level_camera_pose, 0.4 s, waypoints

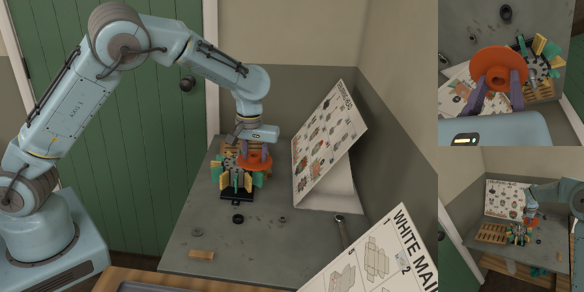R 71 437 762, 0 100 0, -95 0 31, 39. Camera 606, -1 47 88, 100 1 0
R518609440500600500405500531039

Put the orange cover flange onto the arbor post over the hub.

R509603457500600500406500533030
